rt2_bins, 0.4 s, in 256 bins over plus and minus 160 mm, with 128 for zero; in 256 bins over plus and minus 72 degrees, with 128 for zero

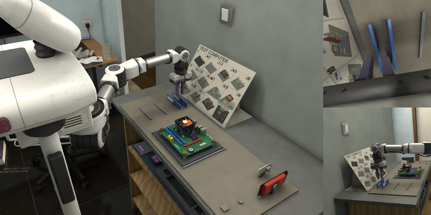R 820 305 70, -1 0 -100, -100 -1 1, 18. Base. Camera 84 -765 827, 42 72 -55, 86 -50 0

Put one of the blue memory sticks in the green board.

0 128 129 123 128 128 128 213 128 128 128
